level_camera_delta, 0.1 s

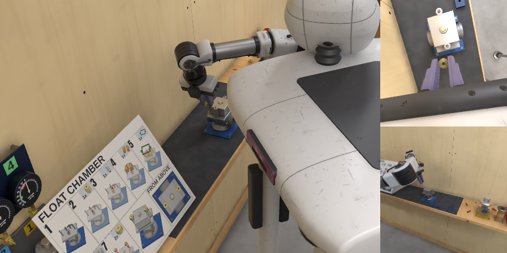R -31 857 1332, 19 93 32, 87 0 -49, 17. Base. Camera 1004, -6 58 81, 100 10 0

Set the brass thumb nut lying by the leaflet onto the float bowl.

R523498519500519500483 B500500500
